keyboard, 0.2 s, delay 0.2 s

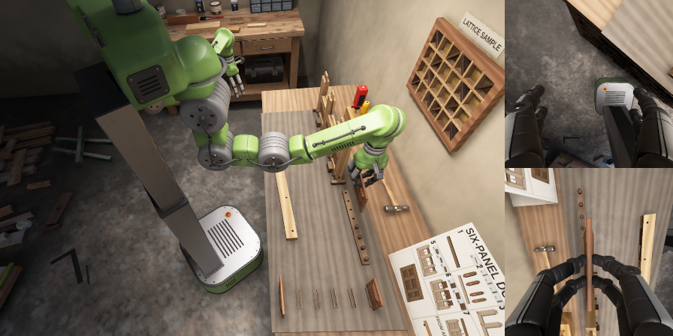R 312 710 490, 3 100 -2, -100 3 3, 2, tips 18 -8 147, 18 10 147, -18 9 147, -18 -9 146. L -162 758 1133, 0 100 0, 58 0 -81, 126, tips 18 74 147, 18 -74 147, -18 -74 147, -18 74 147. Base. Camera 989, -6 78 62, 100 8 0

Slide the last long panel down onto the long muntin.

R> d14 r16 w51 x2
